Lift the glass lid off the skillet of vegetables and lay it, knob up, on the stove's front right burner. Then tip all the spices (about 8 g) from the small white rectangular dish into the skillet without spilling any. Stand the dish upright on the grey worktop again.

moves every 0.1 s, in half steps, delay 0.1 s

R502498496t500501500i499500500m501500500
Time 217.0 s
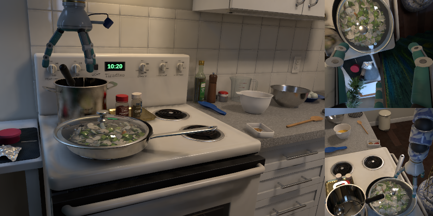C516 R441527445500600500467500406142t500418647i571541647m429541647e504436436

R506506503500502500500t500512500i490494500m510494500e505516509
R511518513500508500500e509536515
R519538530500514500500t500511499i491495499m509495499
R526560547500522500500t500507499i491495499m509495499
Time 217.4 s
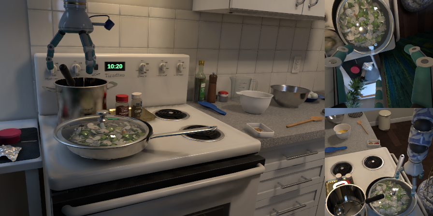C516 R442529447500600500465500406125t500429647i561535647m439535647e505438436

R533578557500528502500t500506500i490495500m510495500
R538594562502530502500t500505500i490494500m510494500
R540600560502530500500t500506500i489494500m511494500
R539602556502528500500t500507500i490494500m510494500e509560535
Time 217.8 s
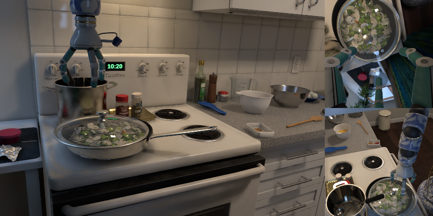C516 R447542456500600499451500413104t500437647i551529647m449529647e507445442

R532588547502524500500t500508500i490494500m510494500e509558531
R525570533502518500500t500508500i490494500m510494500e508548523
R516544520t500508500i490494500m510494500e505530515
R509524509t500509500i496497500m504497500e501518508
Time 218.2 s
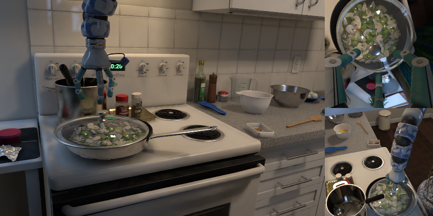C516 R451555463500600500441500419083t500445647i540523647m460523647e509454447

R506510501500502500500t500510500i496497500m504497500e496508504
Rt500512500i497498500m503498500e500504502
Rt500502500i495497499m505497499
Rt500511498i483490495m517490495
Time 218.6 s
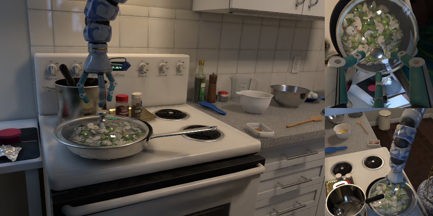C516 R452558465500600500439500421065t500457647i534519647m466519647e509455447

Rt500504499i495498499m505498499
Rt500514497i487493496m513493496
R501496494t500499501i508505502m492505502
R501494494
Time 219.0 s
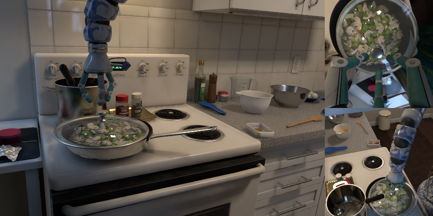C516 R452558465500600500439500421040t500468645i522513644m478513644e509455447

Ri510506503m490506503
hold
R502496496
hold
hold
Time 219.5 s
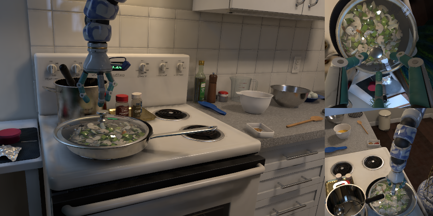C516 R452558465500600500439500421058t500463646i532519647m468519647e509455447

R512506503
R519518508
R521542508
R514560505
R506562501
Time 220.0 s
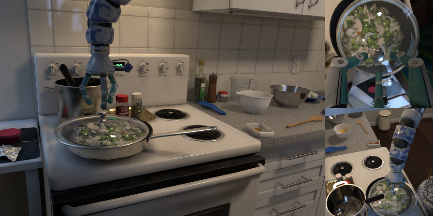C516 R455561466500600500439500421058t500463646i532519647m468519647e510456448

R502554496
R502532498
hold
R502502498
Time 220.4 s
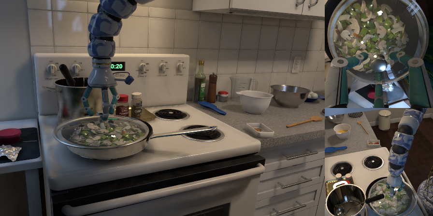C516 R455570466500600499439500421058t500463646i532519647m468519647e509463448

hold
hold
Rt500511500i490494500m510494500
hold
Rt500512500i489494500m511494500
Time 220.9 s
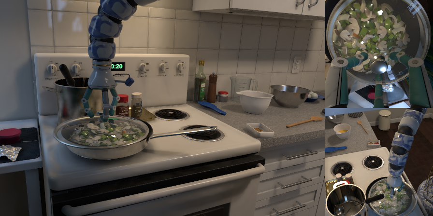C516 R455571466500600500439500421057t500463646i532519647m468519647e509463448

Rt500512500i489494500m511494500
Rt500512500i489494500m511494500
Rt500503499i495497498m505497498
Rt500509495i487492492m513492492
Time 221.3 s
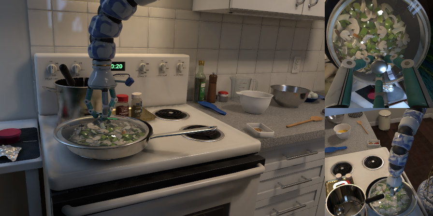C516 R455571466500600500439500421024t500480647i517510647m483510647e509463448

Rt500515490i480488485m521488485
R502488496500500502500t500520488i476486482m525486482
R502470498498500504500t500519489i476487482m524486482
R502450500493500505500t500515492i475488483m524487483
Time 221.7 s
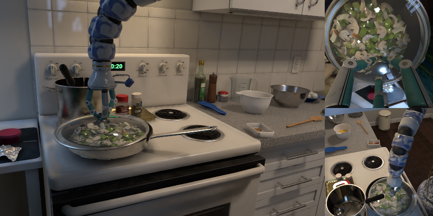C516 R455571466500600500439500420013t500485643i513506644m487507644e509464448

R502430498491500507500i475488482m524487482
R502420498489500507500
R502428498489500507500i475488482m525487482
R502446496
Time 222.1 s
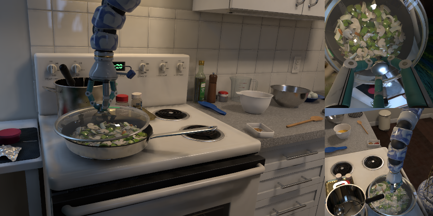C516 R455563466497600496439495421011t500487642i513506644m487507644e513458451

R500468496
R502484496498500502500
hold
hold
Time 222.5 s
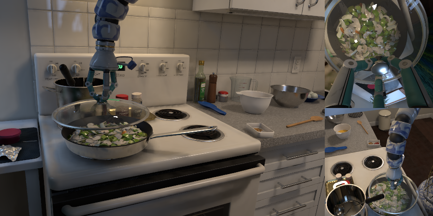C516 R455556466495600493440491421011t500487642i513506644m487507644e516455452

hold
hold
Ri474489482
Re502516502
R500494496
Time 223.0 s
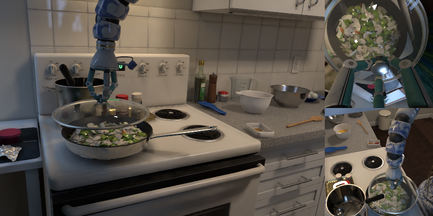C516 R455556466494600493439491421011t500487642i513506644m487507644e516455453

Re510532503
Rt500513493m526488481
hold
hold
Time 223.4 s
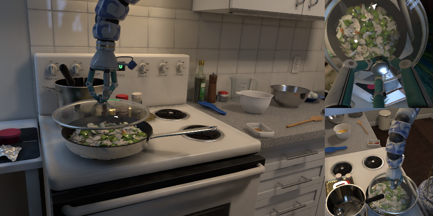C516 R455556466495600492439491421011t500488642i512507644m487507644e518459453

Re511544493
Re513556491
Ri473489481
R502492500e507548489
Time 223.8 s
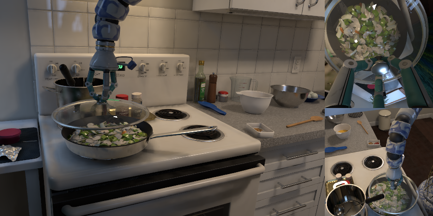C516 R455557466495600493440491421011t500488642i512507644m487507644e519463452

Re503540488
Re501538486
Re499534486
R500494496e498532482
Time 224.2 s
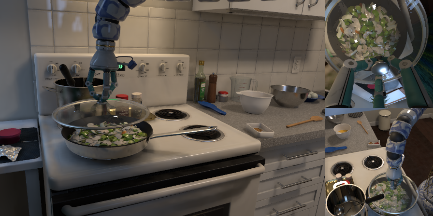C516 R455556466494600492440491421011t500488642i512507644m487507644e520470450

Re496530482
Rt500512494i473490481e494530481
Re492530483
Re492528483
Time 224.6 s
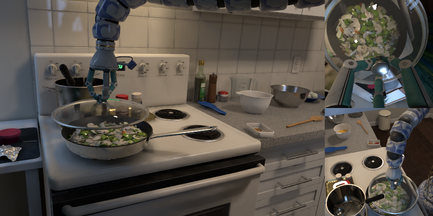C516 R455556466494600492440490421011t500488642i512507644m487507644e520475446

Re490528481
Re490526481
Rm527489481e488526481
Re486526479
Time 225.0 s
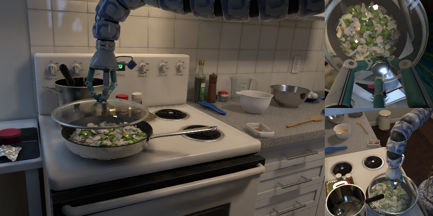C516 R455556466494600492439490421011t500488642i512507644m487507644e519479443

R502492498
Re487522485
R516496504500502500500e501518490
R529494511500504500500t500511495
